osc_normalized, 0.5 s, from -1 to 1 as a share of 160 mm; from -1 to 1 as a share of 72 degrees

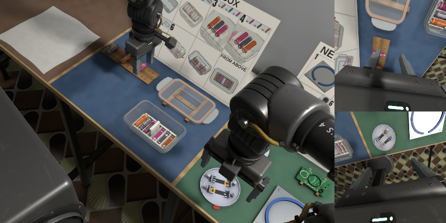R 428 -234 181, 0 0 -100, 15 -99 0, 110. L 556 209 84, 0 0 -100, -99 -16 0, 52. Camera 90 -334 825, 44 39 -81, 74 -66 9

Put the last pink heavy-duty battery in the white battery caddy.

[0.000, 0.000, 0.000, 0.000, 0.000, 0.000, -1.00, 0.136, 0.224, -0.175, 0.000, 0.000, 0.000, 0.05]
